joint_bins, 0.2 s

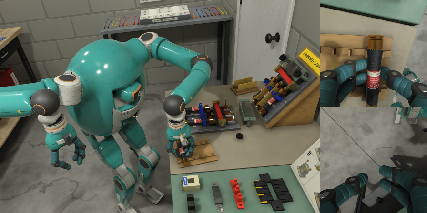R joints 105 121 -65 126 116 -95 -60, 331 -405 173, 0 0 -100, -5 100 0, 17, tips 0 -17 145, 12 16 146, -12 16 147. L joints 109 24 -71 80 84 -95 131, 495 -64 25, 4 6 -100, -62 -78 -7, 14, tips 0 16 144, 12 -15 146, -12 -15 146. Torso joints 409. Base. Camera 964 -596 772, -59 56 -59, 74 66 -11

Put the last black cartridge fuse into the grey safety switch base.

128 128 128 128 128 128 128 33 128 128 128 128 128 128 128 128 128 128 128 128 128 128 128 128 1 128 128 128 128 128 128 128 128 128 128 128 128 128
